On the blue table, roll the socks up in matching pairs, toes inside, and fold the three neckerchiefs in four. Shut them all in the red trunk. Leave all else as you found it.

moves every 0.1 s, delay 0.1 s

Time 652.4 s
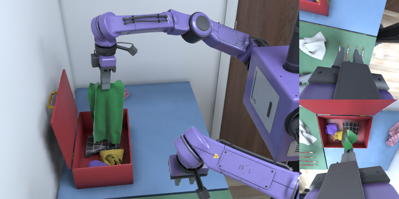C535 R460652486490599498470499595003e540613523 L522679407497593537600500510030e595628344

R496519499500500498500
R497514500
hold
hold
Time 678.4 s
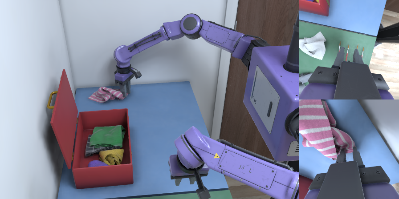C535 R468722583500600500548500588025e544632575 L522679407497593537600500510030e595628344

hold
R501504500
hold
R501504501500500499496
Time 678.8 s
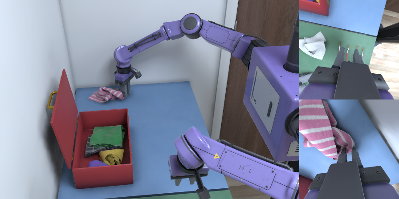C535 R468722582500600500548500588019e544632575 L522679407497593537600500510030e595628344

hold
hold
hold
R501504501500500499495
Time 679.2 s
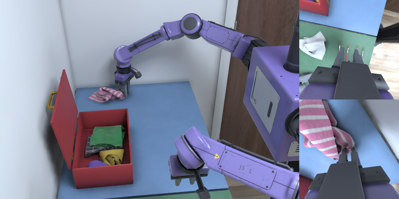C535 R468722582500600500548500588016e544632575 L522679407497593537600500510030e595628344

hold
hold
hold
R501503501500500499497
R501504501
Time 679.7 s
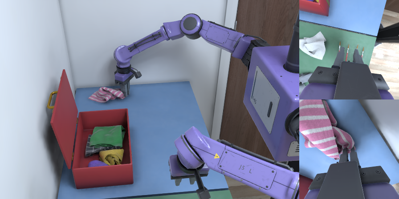C535 R468722582500600500548500588007e544632575 L522679407497593537600500510030e595628344

hold
hold
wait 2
R501504501501500500495
hold
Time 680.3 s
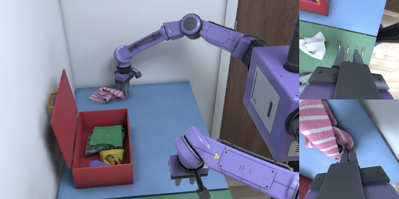C535 R468722582500600500548500588002e544632575 L522679407497593537600500510030e595628344

hold
R500504500500500499500
hold
hold
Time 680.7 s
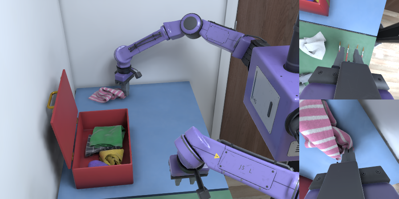C535 R468722582500600500548500588002e544632575 L522679407497593537600500510030e595628344

hold
R503495498500499500500
R505486496500498500500
R506477494500497500500
R507471493500497500500
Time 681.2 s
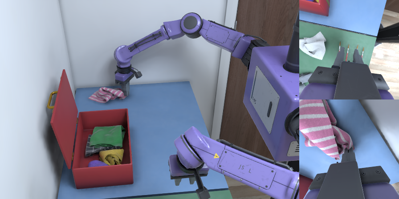C535 R469720582500600500546500589001e546629576 L521679407497593537600500510030e595628344

R509468491500496500500
R510467490501496500500
R510467488501495500500
R510466488501495501500e516478507
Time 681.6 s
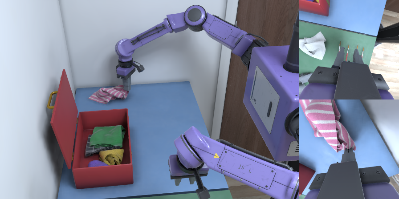C535 R472710579499600501543500590001e550621578 L522679407497593537600500510030e595628344

R511466488500495501500
R511465488500495501500
R511465487500495501500
R511466487500495500500
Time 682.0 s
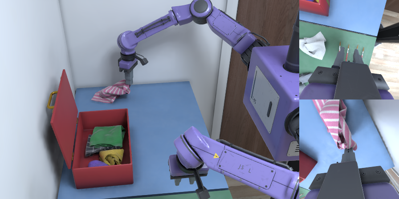C535 R475699575498600501538500593001e556614580 L522679407497593537600500510030e595628344

R511466487501495500500
R511468488501495500500
R508476491
R505486495500498500500
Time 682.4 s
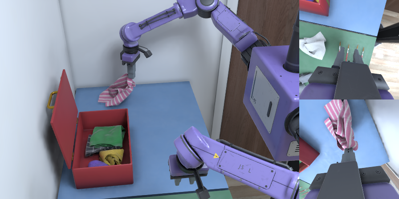C535 R478690572497600502533499594001e559610580 L522679407497593537600500510030e595628344

hold
R500499500
hold
hold
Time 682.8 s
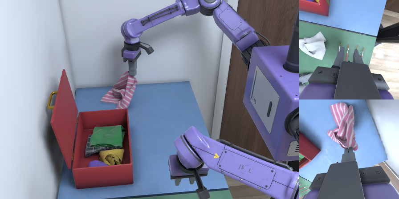C535 R479687570497600502532499595001e561608580 L521679407497593537600500510030e595628344

hold
hold
hold
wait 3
R505490494500498501500e507497503
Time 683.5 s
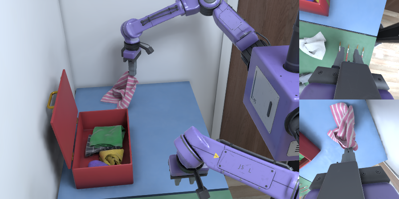C535 R479687570497600502532499595001e561608580 L522679407497593537600500510030e595628344

R511480488500496501500e513492504
R515472483500494501500e518488504
R518469482500494500500e518486503
R518469481500494500500
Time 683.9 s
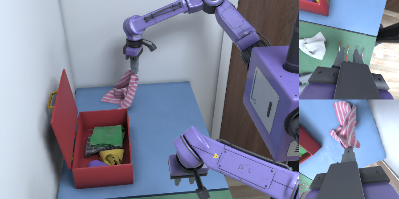C535 R483679566496600502527500596001e565605581 L522679407497593537600500510030e595628344

R518469481500494500500
R518469481500493500500
R518468481500493500500
R518468481500493500500
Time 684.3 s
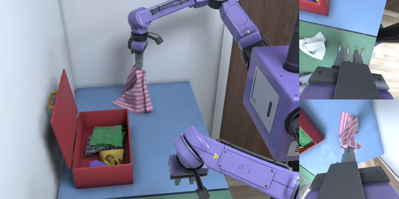C535 R489670560495600501520500598001e571600581 L521679407497593537600500510030e595628344

R518469481500494500500e516489499
R520471478500494500500e516490499
R522472475500493500500
R523473473500492500500
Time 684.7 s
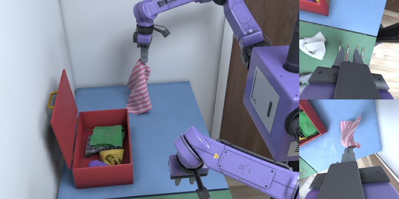C535 R495660553495600501513500599001e576597581 L522679407497593537600500510030e595628344

R524474472500492500500
R525475471500492500500e512496502
R525475470500492499500e508503507
R525475471500492499500e504508510
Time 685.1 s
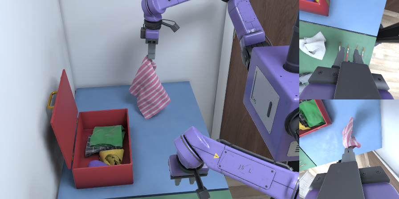C535 R503652544494600501504499600001e581595581 L522679407497593537600500510030e595628344

R524476472500492499500e501508509
R521482473500493499500e497507507
R517490474500494498500e493506504
R514496475500495497500e489506501
